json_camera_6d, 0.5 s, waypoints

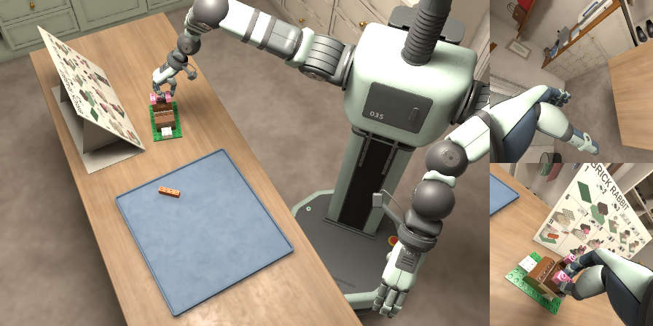R -249 -220 1561, 5 62 78, -99 14 -4, 10, tips 13 25 104, 19 48 106, 6 49 105, -8 37 46. L 267 232 927, 0 57 82, 41 -75 52, 81, tips 13 10 103, 18 -89 104, 3 -89 105, -11 -90 102. Base. Camera 1280, 0 -58 -82
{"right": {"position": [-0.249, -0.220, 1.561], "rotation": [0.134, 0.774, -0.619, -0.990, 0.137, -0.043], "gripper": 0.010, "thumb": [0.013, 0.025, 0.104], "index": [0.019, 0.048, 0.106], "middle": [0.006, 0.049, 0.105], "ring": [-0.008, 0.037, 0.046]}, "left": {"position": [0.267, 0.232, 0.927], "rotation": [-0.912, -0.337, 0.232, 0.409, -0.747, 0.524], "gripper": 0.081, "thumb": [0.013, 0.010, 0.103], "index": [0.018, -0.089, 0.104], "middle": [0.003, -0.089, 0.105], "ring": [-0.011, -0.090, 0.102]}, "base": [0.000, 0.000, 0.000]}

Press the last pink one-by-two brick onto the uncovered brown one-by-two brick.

{"right": {"position": [-0.249, -0.218, 1.561], "rotation": [0.133, 0.774, -0.619, -0.990, 0.139, -0.039], "gripper": 0.012, "thumb": [0.013, 0.025, 0.104], "index": [0.019, 0.048, 0.106], "middle": [0.006, 0.050, 0.105], "ring": [-0.008, 0.036, 0.046]}, "left": {"position": [0.265, 0.231, 0.927], "rotation": [-0.912, -0.336, 0.233, 0.409, -0.747, 0.524], "gripper": 0.081, "thumb": [0.013, 0.010, 0.103], "index": [0.018, -0.089, 0.104], "middle": [0.003, -0.089, 0.105], "ring": [-0.011, -0.090, 0.102]}, "base": [0.000, 0.000, -0.001]}
